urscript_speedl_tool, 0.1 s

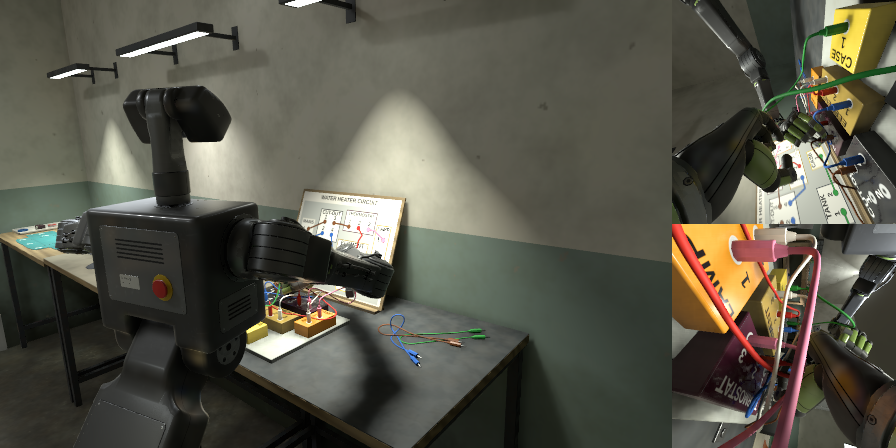R -167 490 1302, -58 60 54, -73 -11 -67, 1, tips 16 33 108, 19 53 110, 7 45 63, -10 43 56, -22 42 51. L -229 403 1281, 70 45 56, -67 13 73, 12, tips 18 -28 107, 17 -66 108, 6 -43 74, -10 -40 66, -22 -39 59. Base. Camera 564, -1 21 98, 100 4 0

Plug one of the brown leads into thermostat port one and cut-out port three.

speedl(in_tool([0.004, 0.009, 0.003, 0.00, 0.00, 0.00]), a=5) # right
rq_move(255) # right
set_thumb([0.000, 0.000, 0.000]) # right
set_index([0.000, 0.000, 0.000]) # right
set_middle([0.000, 0.000, 0.000]) # right
set_ring([0.000, 0.000, 0.000]) # right
set_little([0.000, 0.000, 0.000]) # right
speedl(in_tool([0.000, 0.000, 0.000, 0.00, 0.00, 0.00]), a=5) # left
rq_move(223) # left
set_thumb([0.000, 0.000, 0.000]) # left
set_index([0.000, 0.000, 0.000]) # left
set_middle([0.000, 0.000, 0.000]) # left
set_ring([0.000, 0.000, 0.000]) # left
set_little([0.000, 0.000, 0.000]) # left
set_base([0.000, 0.000, 0.00])
